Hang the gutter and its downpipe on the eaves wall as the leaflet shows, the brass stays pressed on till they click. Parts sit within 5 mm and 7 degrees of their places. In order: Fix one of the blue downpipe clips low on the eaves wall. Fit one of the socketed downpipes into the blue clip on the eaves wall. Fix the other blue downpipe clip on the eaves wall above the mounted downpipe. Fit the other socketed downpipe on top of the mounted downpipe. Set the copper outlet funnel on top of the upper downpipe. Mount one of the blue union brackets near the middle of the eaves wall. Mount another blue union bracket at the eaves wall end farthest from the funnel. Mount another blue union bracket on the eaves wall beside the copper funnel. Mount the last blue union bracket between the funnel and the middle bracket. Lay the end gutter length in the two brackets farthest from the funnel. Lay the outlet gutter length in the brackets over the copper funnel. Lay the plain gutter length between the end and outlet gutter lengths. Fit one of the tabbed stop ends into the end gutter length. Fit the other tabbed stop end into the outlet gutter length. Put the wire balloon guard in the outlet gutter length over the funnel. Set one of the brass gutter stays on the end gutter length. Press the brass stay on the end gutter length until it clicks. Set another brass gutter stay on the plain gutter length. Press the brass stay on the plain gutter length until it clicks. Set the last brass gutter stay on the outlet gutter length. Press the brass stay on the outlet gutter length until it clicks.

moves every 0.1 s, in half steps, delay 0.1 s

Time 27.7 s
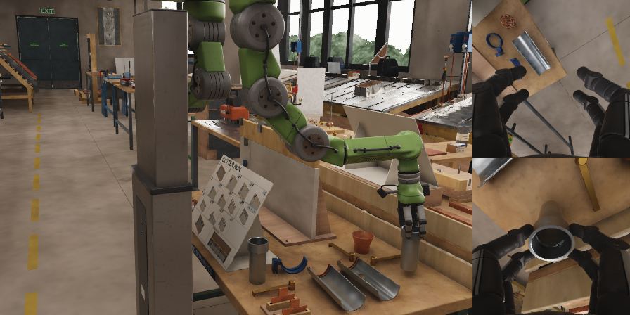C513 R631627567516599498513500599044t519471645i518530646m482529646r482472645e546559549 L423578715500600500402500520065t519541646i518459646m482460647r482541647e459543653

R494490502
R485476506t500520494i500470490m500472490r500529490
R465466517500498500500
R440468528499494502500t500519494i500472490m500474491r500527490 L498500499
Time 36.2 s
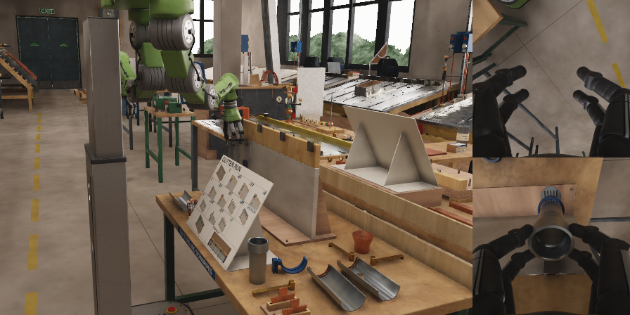C513 R498598749513599505463500593044t518470646i518530646m482529646r482471646e467543672 L364578793500600500402500522065t519541646i518459646m482460647r482541647e399543730

Ri501473491m501476492r501526491
Ri501473491m501476492r501526491
Ri501473491m501476492r501526490
Ri501473491m501476492r501526490
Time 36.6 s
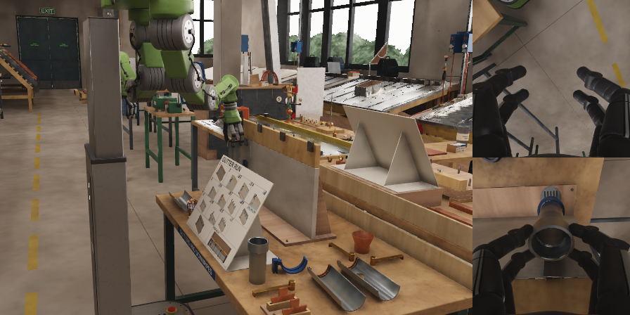C513 R498600749513599505463500593044t518470646i518530646m482529646r482471646e467543672 L364578793500600500402500522065t519541646i518459646m482460647r482541647e399543730

R499502498i501473491m501476492r501526490
R499524498i501473491m501475492r501526491
R499552498498498501500i501473491m501475492r501527491
R497576497i501472491m501475492r501527491
R499586498i501472491m501475492r501527491
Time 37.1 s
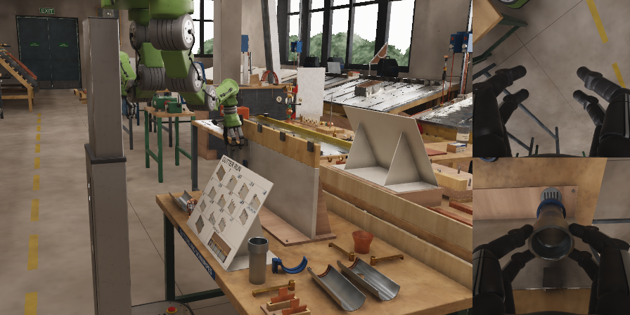C513 R498606749512599504462501592044t518470646i518530646m482529646r482471645e467544673 L364578793500600500402500522065t519541646i518459646m482460647r482541647e399543730

R499576496i501473491m501475492r501527491
R499552496i501473491m501475492r501527491
R497524497i501473491m501475492r501527491
Ri501473491m501475492r501527491
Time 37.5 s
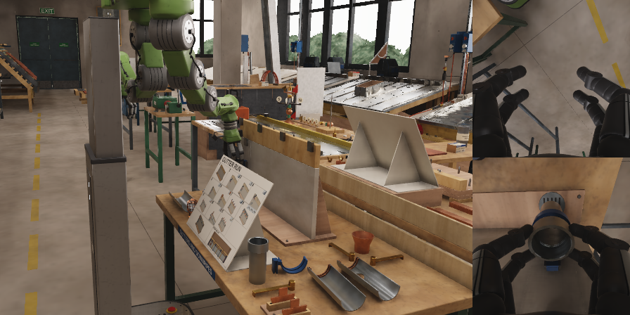C513 R498622749512599504462501592044t518470646i518530646m482529646r482471645e467544674 L364578793500600500402500522065t519541646i518459646m482460647r482541647e399543730

R499498496i501473491m501475492r501527491
Ri501473491m501475492r501527491
R499500498t500514497i501479494m501481495r501521494
R499500498t500505499i500493499m500493499r500507499
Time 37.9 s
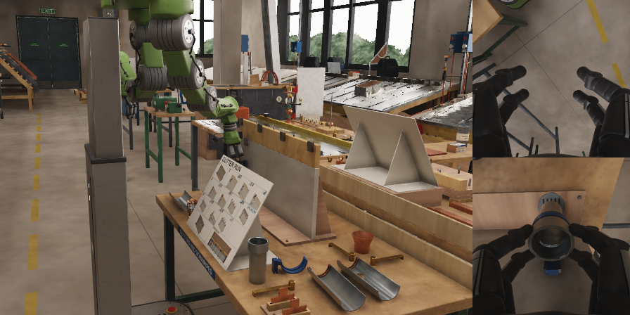C513 R498623749512599504462501592044t518470646i518530646m482529646r482471645e467544674 L364578793500600500402500522065t519541646i518459646m482460647r482541647e399543730

Rt500499500i500501500m500501500r500499500
Ri500501500m500501500r500499500
Rt500499500i500501500m500502500r500499500
R499498496t500498500i500502500m500502500r500499500
